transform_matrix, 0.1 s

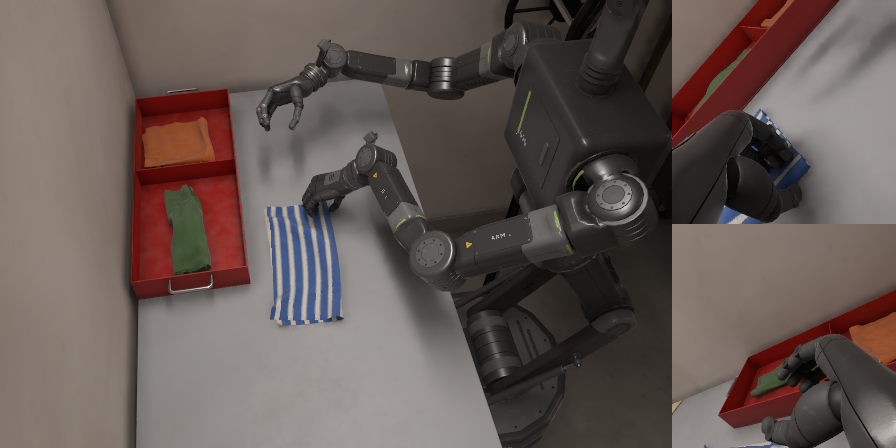R 546 -306 187, 23 92 -31, 97 -21 8, 43, tips 15 18 124, 21 75 125, 4 76 125, -13 76 122, -27 78 110. L 460 -181 16, 7 -2 -100, -96 28 -8, 25, tips 14 -27 124, 21 -67 125, 4 -67 125, -12 -68 121, -28 -70 109. Base. Camera 585 825 1234, -9 -61 -79, -99 15 0
right matrix: -0.012 0.974 0.228 0.546 0.320 -0.212 0.923 -0.306 0.947 0.084 -0.309 0.187; gripper: 0.043; thumb: 0.015 0.018 0.124; index: 0.021 0.075 0.125; middle: 0.004 0.076 0.125; ring: -0.013 0.076 0.122; little: -0.027 0.078 0.110
left matrix: -0.280 -0.957 0.074 0.460 -0.960 0.279 -0.020 -0.181 -0.001 -0.076 -0.997 0.016; gripper: 0.025; thumb: 0.014 -0.027 0.124; index: 0.021 -0.067 0.125; middle: 0.004 -0.067 0.125; ring: -0.012 -0.068 0.121; little: -0.028 -0.070 0.109
base: 0.000 0.000 0.000

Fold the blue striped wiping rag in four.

right matrix: -0.011 0.974 0.228 0.547 0.320 -0.212 0.923 -0.306 0.947 0.083 -0.309 0.187; ring: -0.012 0.075 0.121
left matrix: -0.279 -0.957 0.075 0.459 -0.960 0.278 -0.019 -0.180 -0.003 -0.077 -0.997 0.014; gripper: 0.020; thumb: 0.015 -0.032 0.124; index: 0.021 -0.062 0.125; middle: 0.004 -0.062 0.125; ring: -0.012 -0.064 0.121; little: -0.028 -0.065 0.109
